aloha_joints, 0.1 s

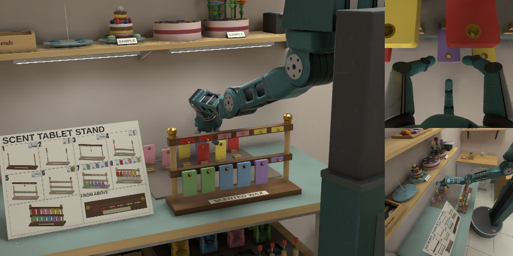R joints 5 58 29 -40 -69 -29, 785 -145 107, 75 -16 -64, 49 78 39, 63, tips 0 -40 152, 35 20 153, -34 20 152. Torso joints 624. Base. Camera -739 892 667, 80 -53 -28, -56 -83 -3
[0.094, 1.017, 0.507, -0.690, -1.210, -0.513, 0.43, 0.000, -0.040, 0.152, 0.035, 0.020, 0.153, -0.034, 0.020, 0.152, 0.624, 0.000, 0.000, 0.000]

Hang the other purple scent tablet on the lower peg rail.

[0.093, 1.009, 0.432, -0.728, -1.121, -0.429, 0.42, 0.000, -0.040, 0.152, 0.033, 0.019, 0.153, -0.033, 0.019, 0.152, 0.624, 0.000, 0.000, 0.001]
